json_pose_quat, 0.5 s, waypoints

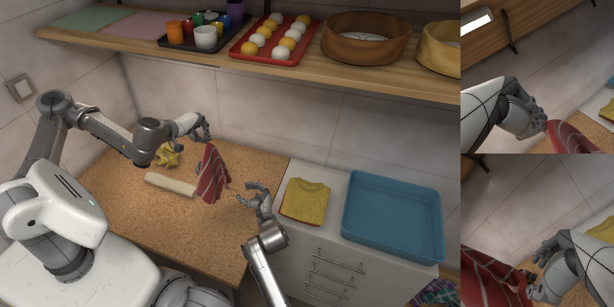R 569 -114 981, 26 93 -25, 96 -27 0, 40, tips 14 23 134, 26 79 135, 7 79 135, -11 44 71. L 591 29 1183, 40 -18 -90, -88 18 -43, 0, tips 17 -40 135, 26 -51 135, 8 -51 135, -11 -47 60. Base. Camera -28 -374 1806, 64 33 -69, 41 -91 -5
{"right": {"position": [0.569, -0.114, 0.981], "rotation": [0.369, -0.630, -0.479, -0.488], "gripper": 0.040, "thumb": [0.014, 0.023, 0.134], "index": [0.026, 0.079, 0.135], "middle": [0.007, 0.079, 0.135], "ring": [-0.011, 0.044, 0.071]}, "left": {"position": [0.591, 0.029, 1.183], "rotation": [0.102, -0.608, 0.761, -0.202], "gripper": 0.000, "thumb": [0.017, -0.040, 0.135], "index": [0.026, -0.051, 0.135], "middle": [0.008, -0.051, 0.135], "ring": [-0.011, -0.047, 0.060]}, "base": [0.000, 0.000, 0.000]}

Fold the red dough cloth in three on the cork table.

{"left": {"thumb": [0.019, -0.060, 0.127], "index": [0.023, -0.043, 0.131], "middle": [0.006, -0.042, 0.130], "ring": [-0.011, -0.046, 0.061]}}
